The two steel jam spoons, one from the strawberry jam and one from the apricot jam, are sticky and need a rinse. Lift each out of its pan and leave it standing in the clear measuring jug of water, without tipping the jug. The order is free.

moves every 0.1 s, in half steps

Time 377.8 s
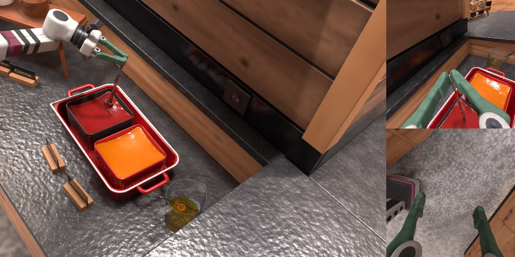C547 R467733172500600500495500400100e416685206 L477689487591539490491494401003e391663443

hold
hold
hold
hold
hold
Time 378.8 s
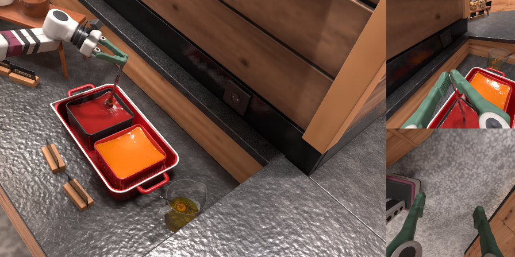C547 R467733172500600500495500400100e416685206 L477689487592539490491494401003e391663443

hold
hold
hold
hold
L510480498496504500500
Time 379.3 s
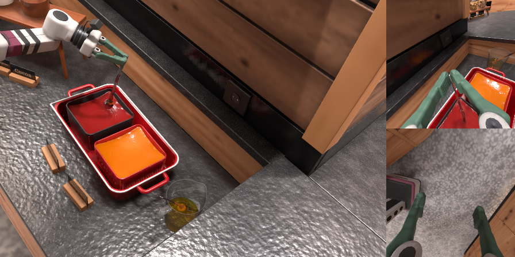C547 R467733172500600500495500400100e416685206 L477689487592539490491494401003e391663443

L522460494491506500500
L539454484486506503500
L556452472482506501500
L568464455481504498500
L574480441482502496500
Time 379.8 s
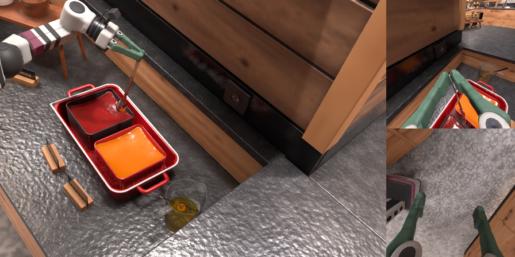C547 R468733172500600500495500400100e416685206 L492678479591537479486479403003e407664442

L571490433485502494500
L568496429488500493500
L566500428491498492500
L565502426489498491500
L564502423490500489500
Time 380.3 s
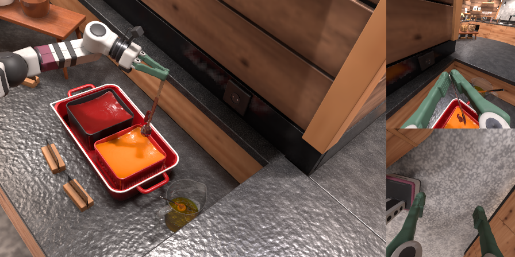C547 R467733172500600500495500400100e416685206 L511677459593527475484469406003e409670441

L561502420490500487500
L558502418491498485500
L554502417492496483500
L548502414493496482500
L545502413494498480500
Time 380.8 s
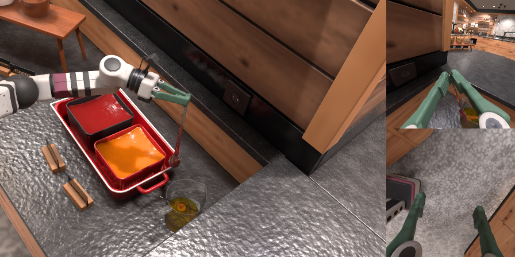C547 R467733172500600500495500400100e416685206 L526678437597511477482465408003e416682435

L539502416495498481500
L533504420497496481500
L523502438498498484500
L514502458498500488500
L505500478
